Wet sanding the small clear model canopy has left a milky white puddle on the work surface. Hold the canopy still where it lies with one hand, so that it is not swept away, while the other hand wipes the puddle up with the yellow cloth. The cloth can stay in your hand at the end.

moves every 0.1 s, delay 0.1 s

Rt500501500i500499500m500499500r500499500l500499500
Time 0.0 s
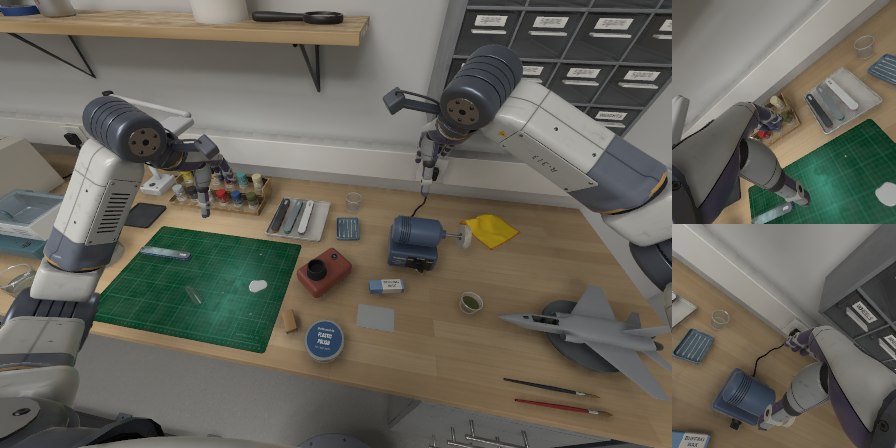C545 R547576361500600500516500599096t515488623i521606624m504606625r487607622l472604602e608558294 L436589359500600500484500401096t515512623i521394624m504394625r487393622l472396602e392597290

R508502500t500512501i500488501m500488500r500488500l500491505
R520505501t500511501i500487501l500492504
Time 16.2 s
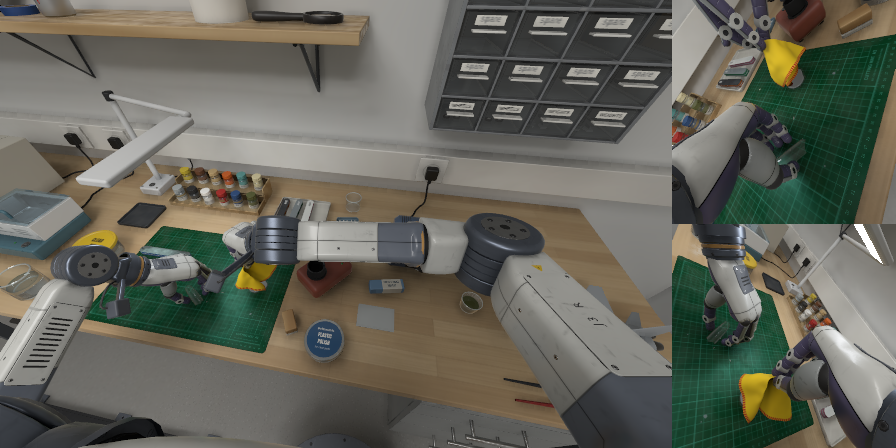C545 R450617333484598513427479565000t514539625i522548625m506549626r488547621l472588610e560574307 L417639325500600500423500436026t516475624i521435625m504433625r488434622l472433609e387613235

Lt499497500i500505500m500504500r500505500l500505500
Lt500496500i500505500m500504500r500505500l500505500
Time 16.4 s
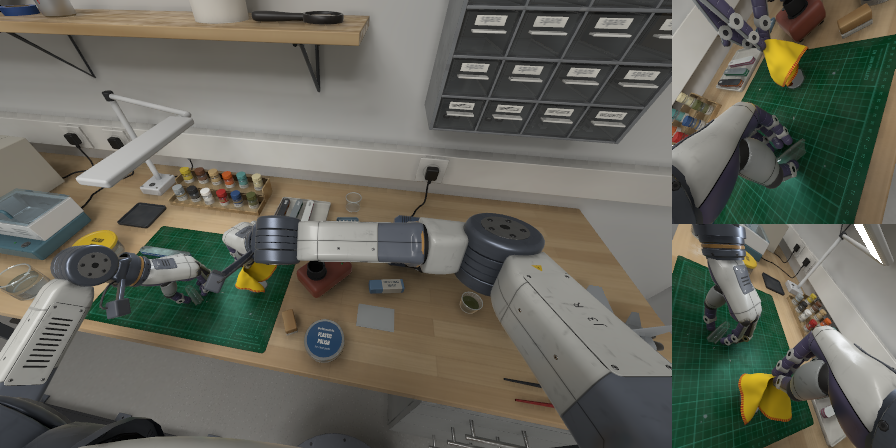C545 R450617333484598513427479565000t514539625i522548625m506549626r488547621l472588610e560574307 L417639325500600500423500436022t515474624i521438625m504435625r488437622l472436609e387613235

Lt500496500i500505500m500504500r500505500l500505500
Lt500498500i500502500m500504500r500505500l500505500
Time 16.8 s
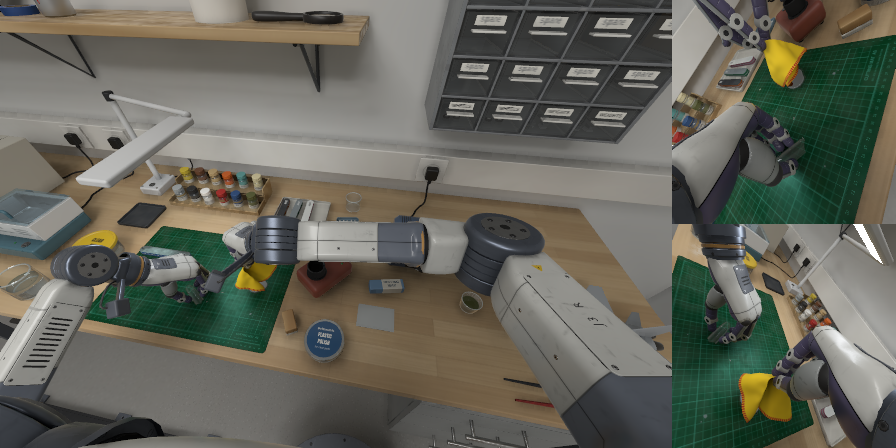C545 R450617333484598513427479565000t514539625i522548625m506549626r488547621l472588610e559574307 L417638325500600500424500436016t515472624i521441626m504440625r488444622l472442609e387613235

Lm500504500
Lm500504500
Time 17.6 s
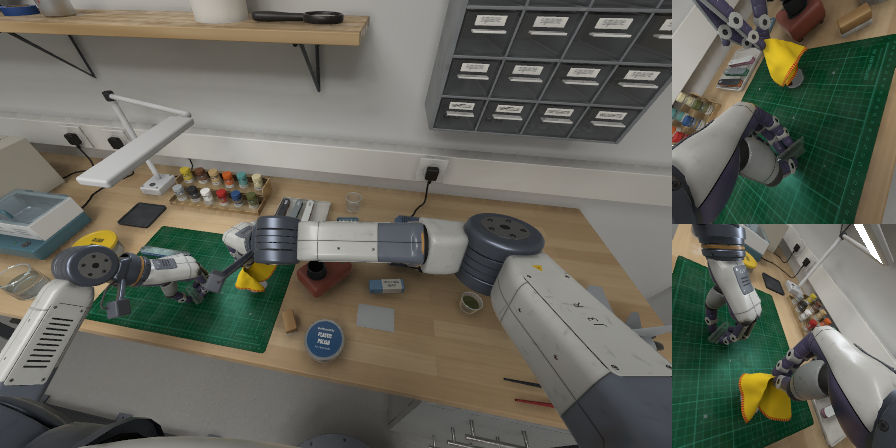C545 R450617333484598513427479565000t514539625i522548625m506549626r488547621l472588610e559574307 L417639325500600500423500436014t515471624i521440625m504443625r487446622l473445609e387613235

Li500504499
hold
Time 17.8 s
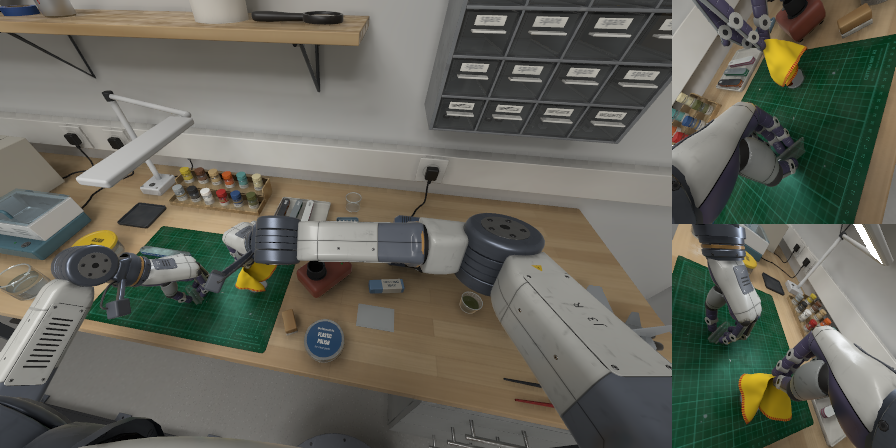C545 R450617333484598513427479565000t514539625i522548625m506549626r488547621l472588610e559574307 L417639325500600500423500436014t515471624i521441626m504443625r487447622l473445609e387613235

hold
R500504500
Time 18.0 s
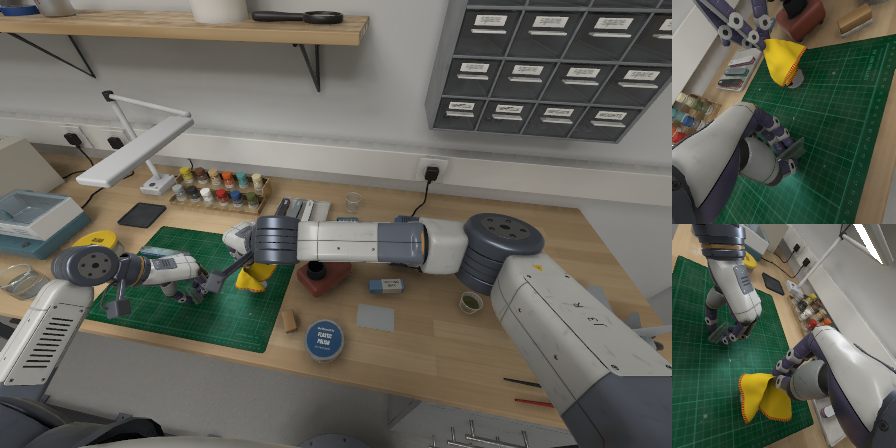C545 R450617333484598513427479565000t514539625i522548625m506549626r488547621l472588610e559574307 L417639325500600500423500436014t515471624i521441626m504443625r487447622l473445609e387613235

R500510500
R500518501
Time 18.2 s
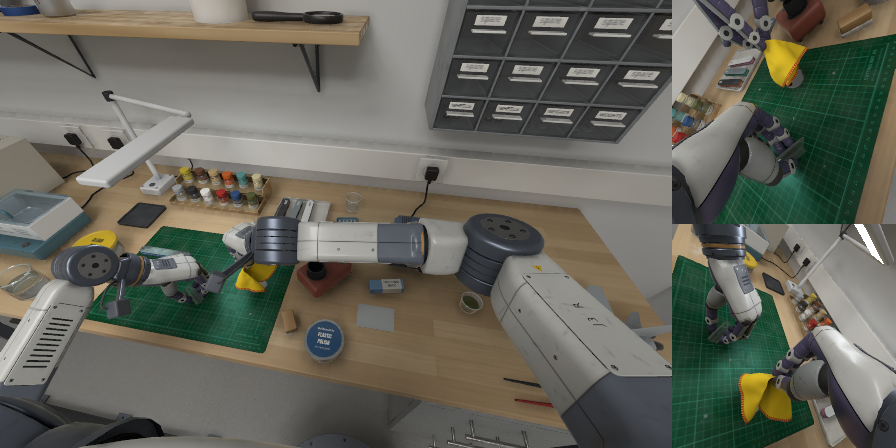C545 R450618333484598513427479565000t514539625i522548625m506549626r488547621l472588610e559575307 L417639325500600500423500436014t515471624i521441626m504443625r487447622l473445609e387613235

R499524501
R499528500
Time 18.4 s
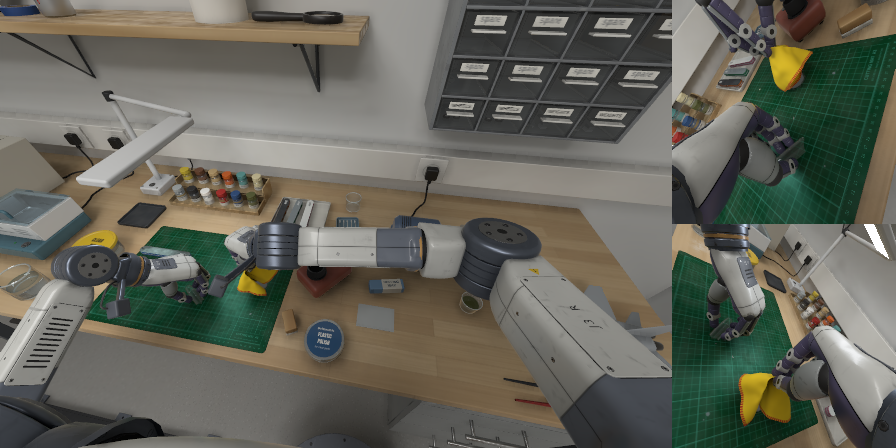C545 R450622334484598513427479565000t514539625i522548625m506549626r488547621l472588610e559576307 L417639325500600500423500436014t515471624i521441626m504443625r487447622l473445609e387613235

R499529499500500499500
R500527500
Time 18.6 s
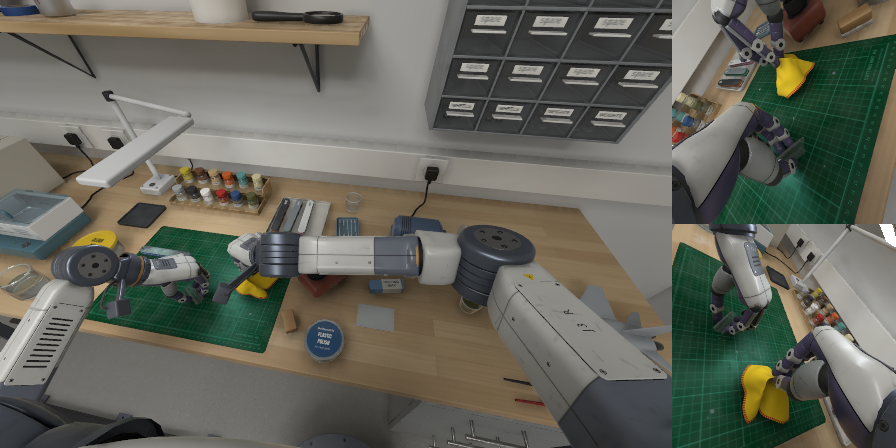C545 R450627333484598513426479565000t514539625i522548625m506549626r488547621l472588610e559579306 L417639325500600500423500436014t515471624i521441626m504443625r487447622l473445609e387613235

R500524501
R500520501
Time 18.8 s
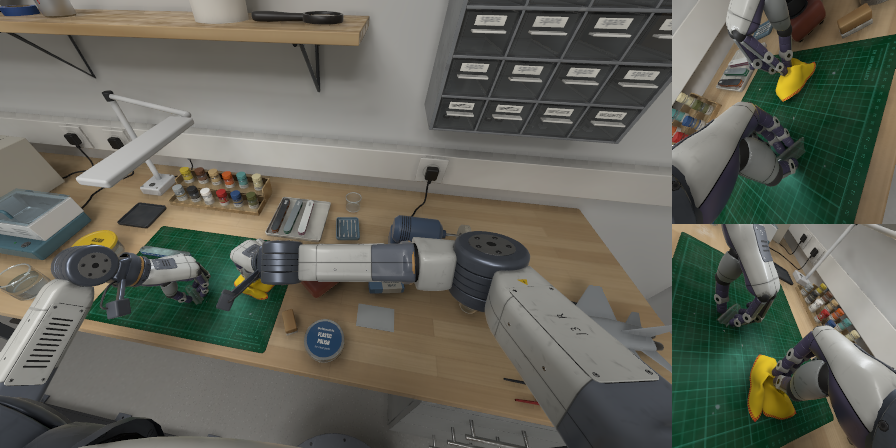C545 R450632333485598513426480565000t514539625i522548625m506549626r488547621l472588610e558582305 L417639325500600500423500436014t515471624i521441626m504443625r487447622l473445609e387613235

R500516500
R501511500
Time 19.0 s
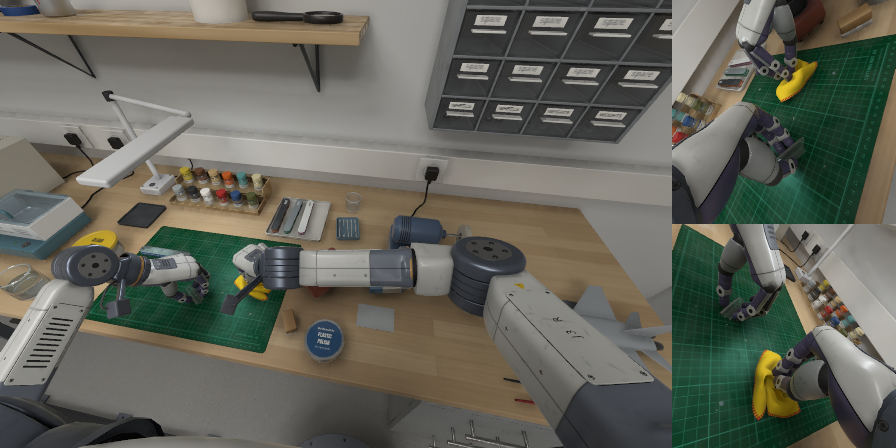C545 R450636334485598513426480565000t514539625i522548625m506549626r488547621l472588610e558584304 L417639325500600500423500436014t515471624i521441626m504443625r487447622l473445609e387613235

R503507502
R506504505
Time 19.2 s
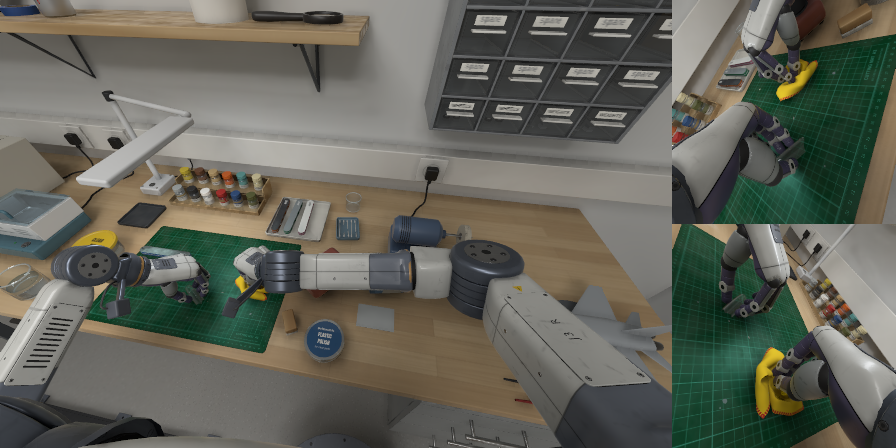C545 R450638334485598513426480565000t514539625i522548625m506549626r488547621l472588610e558585304 L417639325500600500423500436014t515471624i521441626m504443625r487447622l473445609e387613235

R507503507
R504502509
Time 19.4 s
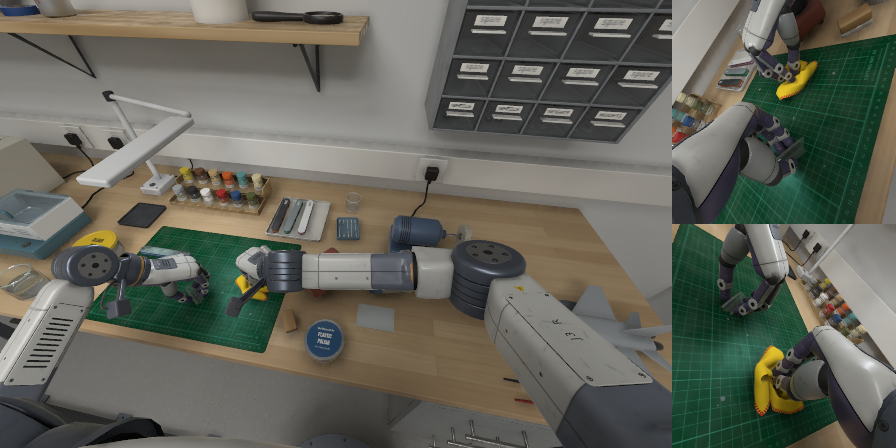C545 R451638334485598513426480564000t514539625i522548625m506549626r488547621l472588610e559585304 L417639325500600500423500436014t515471624i521441626m504443625r487447622l473445609e387613235

R495502511
R487502508
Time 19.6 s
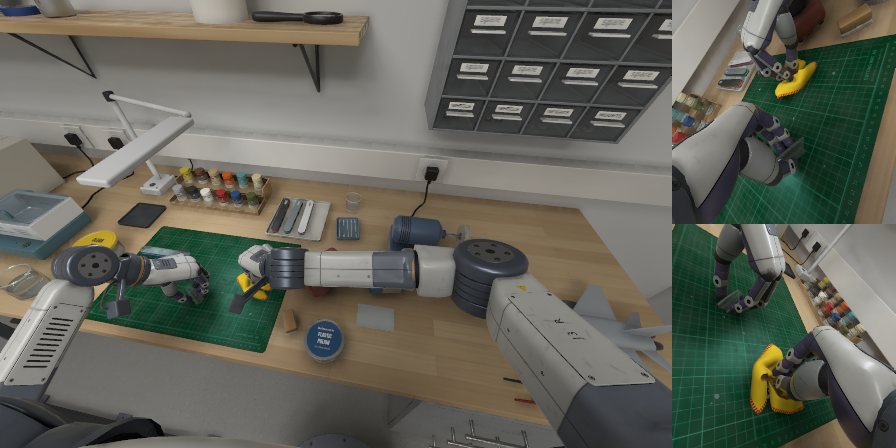C545 R452638336485598513426480565000t514539625i522548625m506549626r488547621l472588610e559585304 L417639325500600500423500436014t515471624i521441626m504443625r487447622l473445609e387613235

R482501501
R484500493
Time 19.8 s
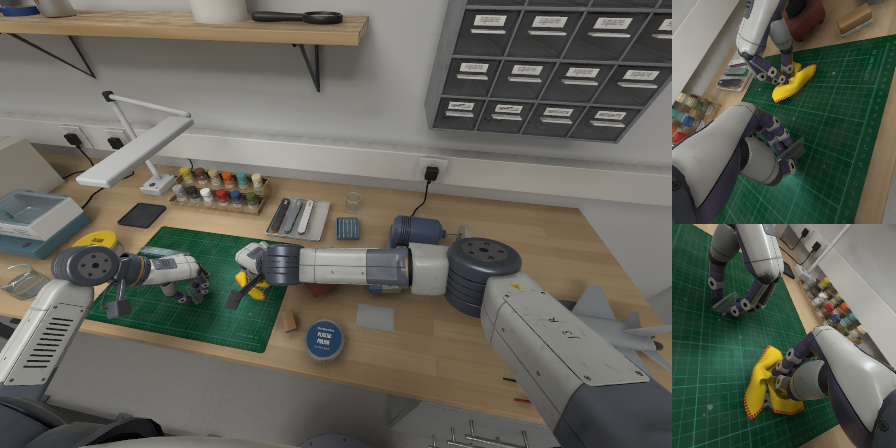C545 R449638337485598513426480565000t514539625i522548625m506549626r488547621l472588610e557584304 L417639325500600500424500436014t515471624i521441626m504443625r487447622l473445609e387613235

R488500486
R495501482
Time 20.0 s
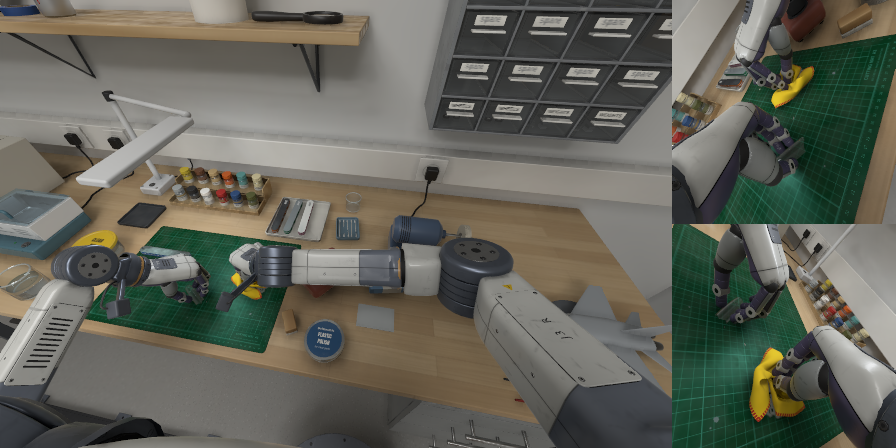C545 R446638336485598514426480565000t514539625i522548625m506549626r488547621l472588610e554584304 L417639325500600500424500436014t515471624i521441626m504443625r487447622l473445609e387613235

R502502482
R510503486
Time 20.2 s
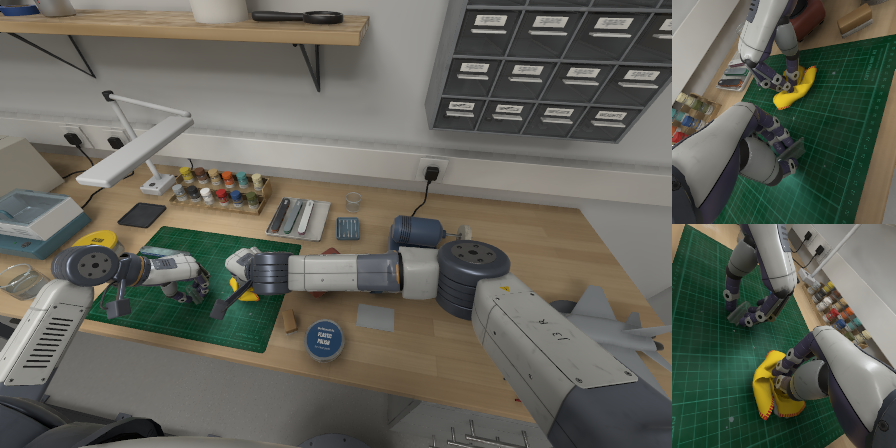C545 R445638332485598514426480565000t514539625i522548625m506549626r488547621l472588610e553585303 L417639325500600500423500436014t515471624i521441626m504443625r487447622l473445609e387613235

R516504491
R518504497
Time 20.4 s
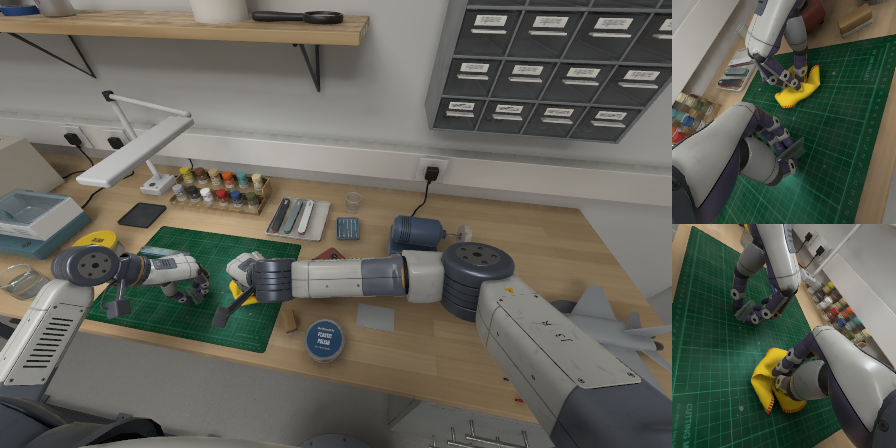C545 R448638329485598514426479565000t514539625i522548625m506550626r488547621l472588610e555586303 L417639325500600500423500436014t515471624i521441626m504443625r487447622l473445609e387613235

R518504504
R516504512
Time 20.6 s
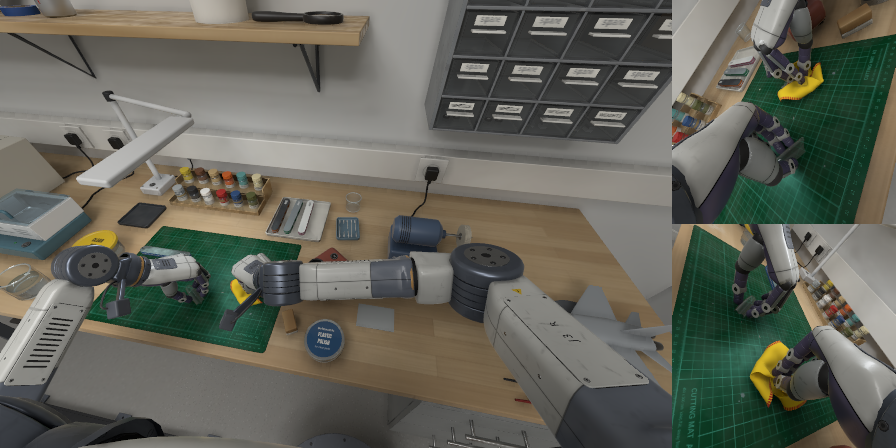C545 R451639329484598514426479564000t514539625i522549625m506550626r488547621l472588610e559586303 L417639325500600500423500436014t515471624i521441626m504443625r487447622l473445609e387613235

R513504518
R506504521
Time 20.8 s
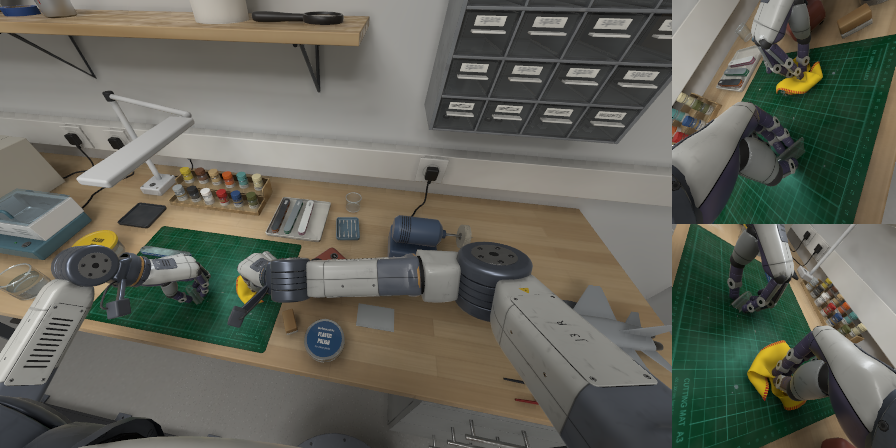C545 R453639331484598514426479564000t514539625i522549625m506550626r488547621l472588610e561586304 L417639325500600500423500436014t515471624i521441626m504443625r487447622l473445609e387613235

R499503521
R492502518
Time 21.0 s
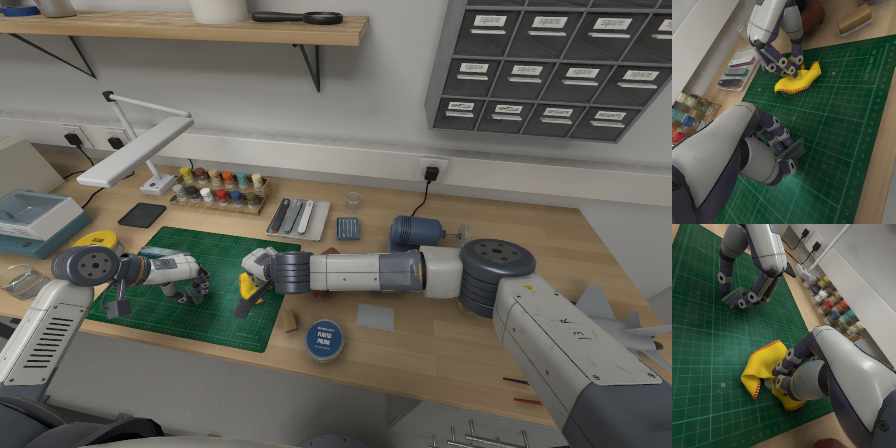C545 R454639334485598513426480564000t514539625i522548625m506550626r488547621l472588610e562585304 L417639325500600500424500436014t515471624i521441626m504443625r487447622l473445609e387613235

R486501514 Lt499494499m500501500
R482500507
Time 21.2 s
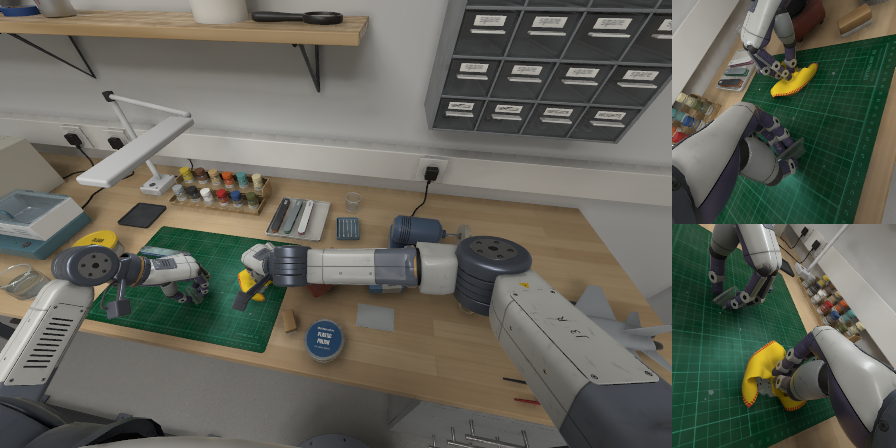C545 R452638337485598513426480565000t514539625i522548625m506550626r488547621l472588610e560584305 L417639325500600500424500436014t515471624i521441626m504443625r487447622l473445609e387613235

R481499499
R483500492
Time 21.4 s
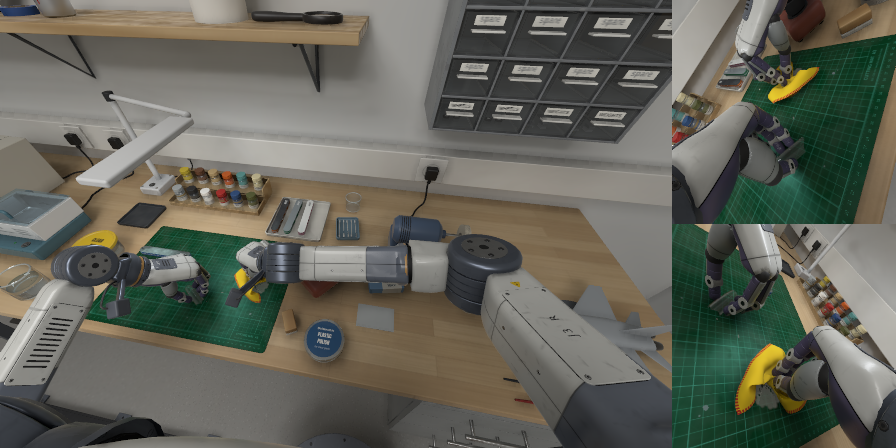C545 R449638338485598513426480565000t514539625i522548625m506550626r488547621l472588610e556583305 L417639325500600500424500436014t515471625i521441625m504443625r487447622l473445609e387613235

R488500486
R495501483 L500501500
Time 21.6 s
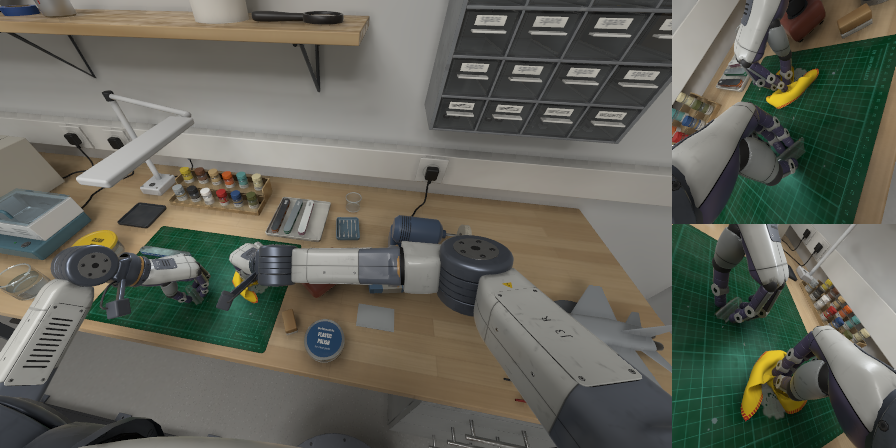C545 R446638336485598513426480565000t514539625i522548625m506550626r488547621l472588610e554583304 L417639325500600500424500436014t515471625i521441626m504443625r487447622l473445609e387613235

R501502482
R508503485
